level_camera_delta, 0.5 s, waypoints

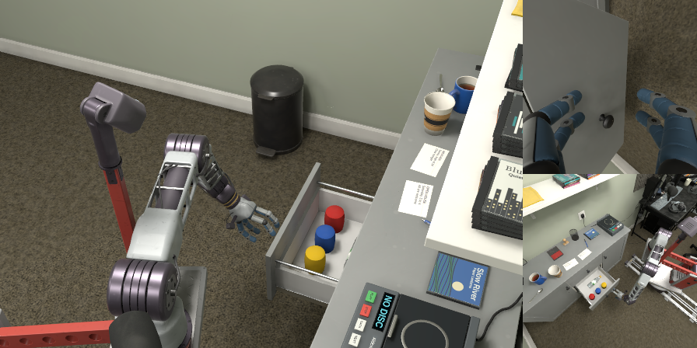R -43 1599 1381, 63 75 -20, -69 66 31, 79, tips 18 -47 146, 18 47 147, -18 48 146, -18 -47 146. Camera 1724, -2 69 72, 100 3 0

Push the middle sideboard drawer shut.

R519500492500500500499i500500500m500500500r500499500
